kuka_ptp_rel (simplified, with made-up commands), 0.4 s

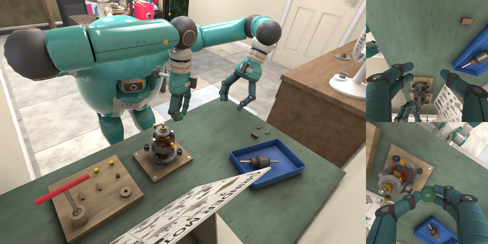R joints 142 45 -79 99 113 -91 -42, 446 13 141, 1 1 -100, -60 80 0, 19, tips 0 -18 145, 12 18 146, -12 18 146. L joints 111 96 -59 114 -58 79 54, 467 222 132, 5 -42 -91, 99 12 0, 49, tips 0 34 146, 12 -33 147, -12 -33 147. Torso joints 315. Base. Camera 854 -263 526, -62 45 -65, 54 84 7

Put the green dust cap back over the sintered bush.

R: PTP_REL {A1 3.33, A2 6.24, A3 -1.11, A4 -6.54, A5 3.21, A6 -5.27, A7 12.31}
R: GRIP(4.2)
L: PTP_REL {A1 0.04, A2 0.06, A3 0.04, A4 0.00, A5 0.06, A6 0.04, A7 -0.02}
L: GRIP(49.9)
